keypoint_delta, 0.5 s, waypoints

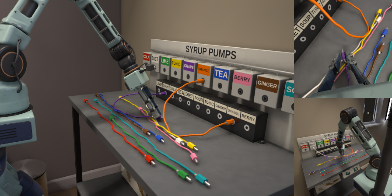R 43 327 966, 52 84 -15, -28 0 -96, 21. Base. Camera 1221, 1 27 96, 100 -2 0

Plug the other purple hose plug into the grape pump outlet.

R504500515500500501500500501 B500500500
